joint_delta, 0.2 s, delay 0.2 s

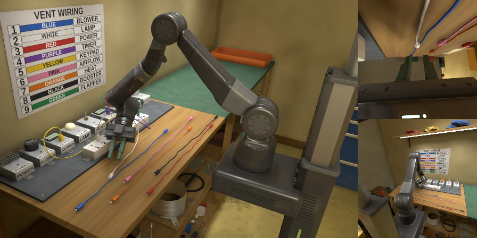R joints -6 60 76 58 72 46, 528 197 60, -25 78 -57, -96 -30 1, 23. Torso joints 503. Base. Camera -54 988 695, 35 -83 -43, -90 -42 7

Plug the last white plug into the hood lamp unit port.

R495502505507489495500 B500500500
